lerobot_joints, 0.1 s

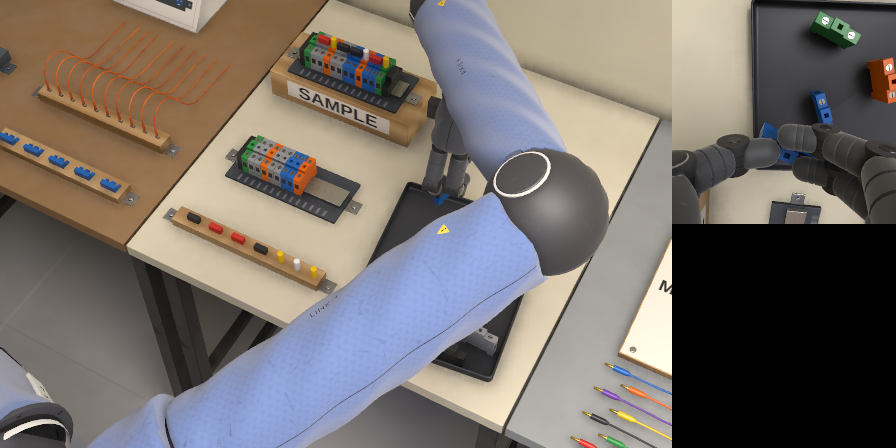R joints 115 20 -118 89 -72 24 -45, 842 -81 931, -1 -1 -100, -93 -37 2, 4, tips 0 -15 159, 15 4 158, -15 18 161. Torso joints 573. Base. Camera 27 -706 2181, 40 44 -80, 72 -69 -2
{"j1.pos": 115.4, "j2.pos": 19.9, "j3.pos": -118.3, "j4.pos": 89.0, "j5.pos": -72.4, "j6.pos": 24.1, "j7.pos": -44.8, "grip.pos": 2, "thumb_x.pos": 0.0, "thumb_y.pos": -15.1, "thumb_z.pos": 158.9, "index_x.pos": 15.2, "index_y.pos": 3.9, "index_z.pos": 157.8, "middle_x.pos": -15.2, "middle_y.pos": 18.2, "middle_z.pos": 161.4, "t1.pos": 573.1, "forward.pos": 0.0, "left.pos": 0.0, "turn_left.pos": 0.0}

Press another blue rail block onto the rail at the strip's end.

{"j1.pos": 115.8, "j2.pos": 17.0, "j3.pos": -117.2, "j4.pos": 91.4, "j5.pos": -71.4, "j6.pos": 24.3, "j7.pos": -44.3, "grip.pos": 0, "thumb_x.pos": 0.0, "thumb_y.pos": -9.9, "thumb_z.pos": 155.8, "index_x.pos": 15.2, "index_y.pos": 4.4, "index_z.pos": 157.9, "middle_x.pos": -15.2, "middle_y.pos": 9.3, "middle_z.pos": 157.6, "t1.pos": 572.8, "forward.pos": 0.0, "left.pos": 0.0, "turn_left.pos": 0.0}
